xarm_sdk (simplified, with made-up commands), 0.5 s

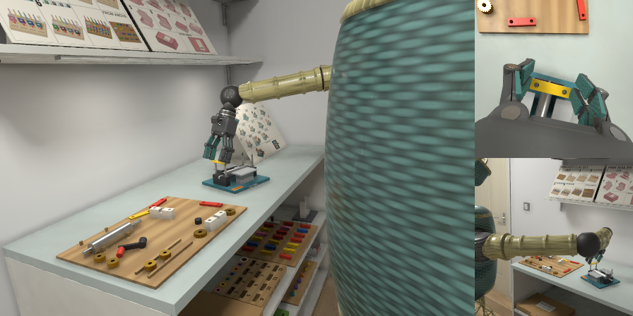R 830 -165 122, -3 41 -91, 100 8 1, 75. Base. Camera -102 480 395, 76 -60 -24, -63 -77 -7
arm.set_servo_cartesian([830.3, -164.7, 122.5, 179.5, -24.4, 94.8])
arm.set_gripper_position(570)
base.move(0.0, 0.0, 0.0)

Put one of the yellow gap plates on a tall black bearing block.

arm.set_servo_cartesian([829.6, -164.5, 82.3, 179.5, -24.4, 94.8])
arm.set_gripper_position(496)
